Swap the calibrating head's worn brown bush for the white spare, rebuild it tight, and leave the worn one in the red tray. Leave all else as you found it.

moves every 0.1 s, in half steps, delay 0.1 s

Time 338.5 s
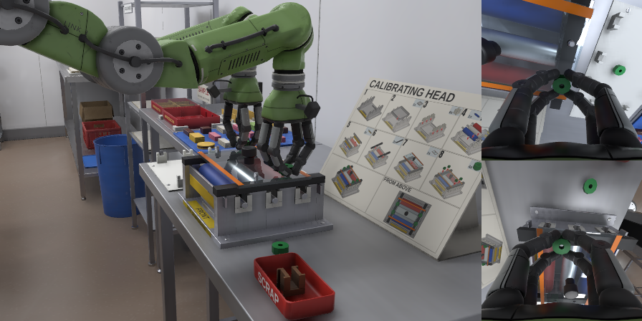C516 R519567471500600501408500461001t518491646i518508646m482509645r482491645e454514430 L499567522500600500455500589005t518511647i518489647m482489646r482511647e424520509

R498498498498612500500m500497499 L498498498500614500500
R498498498500612500500i500497499r500503499 L498498498500612498500
R498498498500612500500t500503499i500498499m500498499r500502499 L498498500500612498500
R498498498500614500500t500502499 L498498498500612500500e500478500
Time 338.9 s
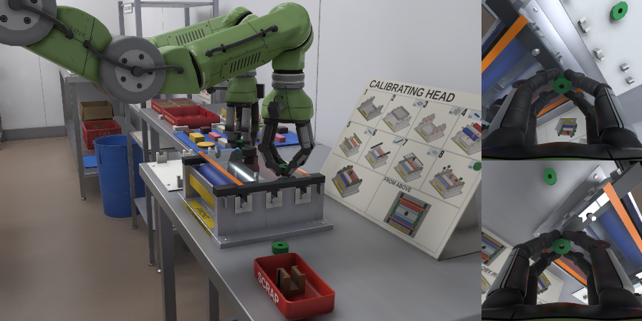C516 R519567471500600500410500544001t519491646i518509646m482509645r482491645e454518430 L499567522500600500539500592005t518511647i518489647m482489647r482511647e423517509

R498498498500614500500i500499499m500499499 L498498498500612500500
R496498499500612500500r500501500 L498498498500612500500t501500500
R496498499500612500500i500498499m500498499 L498498500500614500500
R498498498500612500500t500504498i500495498m500495498r500504498 L498498498500614498500r500498499
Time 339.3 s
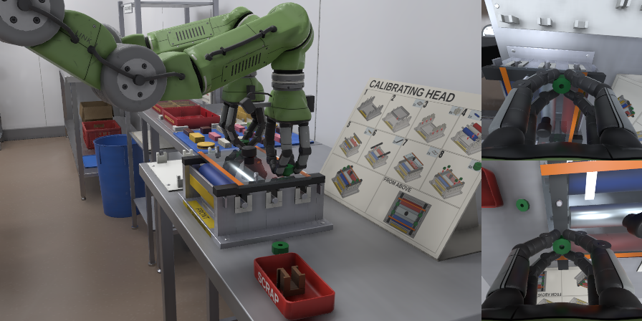C516 R519567471500600500475500597002t519491646i518509646m482510645r482491646e455521431 L499568522499600500595501531005t519511647i518489647m482489646r482511647e423513509

R498498498500612502500i500494498m500493498r500505498 L496498499500612498500r500498500
R496498499500614500500t500504498 L496498501500612500500t499500500i500503499r500499500
R496498501500614500500t500505498i500492497m500492497r500505498 L498498500500612500500m500500501r500500501
R498498498500612500500m500493497 L498500498500614498500r500499500
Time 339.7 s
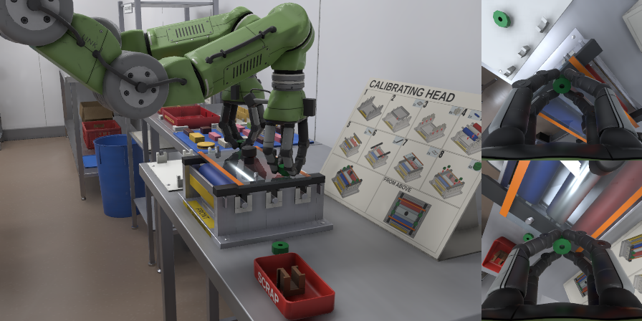C516 R519568471500600500558500582001t519492645i518509646m482509645r482492645e455523431 L499567522499600500585500448005t519511647i518490647m482489647r482511647e422510509

R498498498500612500500t499504498i500494497m500494497 L498500498500614498500
R496498499500612500500t499503499i500495498m500495498r500504499 L496500499500612500500m500500499r500499499
R498498498500612500500i500496498m500496498r500503499 L498500500500612500500
R498498498500606500500t500502499i500497499m500497499r500502499 L498498498500604500500t500502500i500500499m500497499r500501499
